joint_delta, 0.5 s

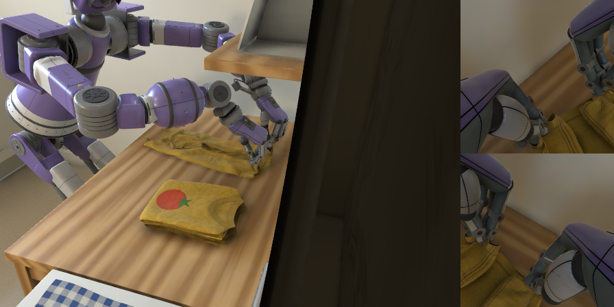R joints 110 28 -80 83 55 -61 55, 653 -34 59, -3 16 -99, 99 15 0, 0, tips 14 49 121, 23 50 126, 3 48 124, -13 51 122. L joints 120 32 -97 79 71 -47 44, 666 70 58, -4 -15 -99, -97 26 0, 0, tips 19 -48 124, 22 -56 127, 6 -42 122, -13 -47 122. Torso joints 325. Base. Camera 940 -932 592, -32 81 -49, 92 39 3

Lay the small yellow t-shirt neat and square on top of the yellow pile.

R501486502471510504484536t498471502i501518501m498524502r500518500 Lt501466480i497527487m499504497r500499500 B500500500
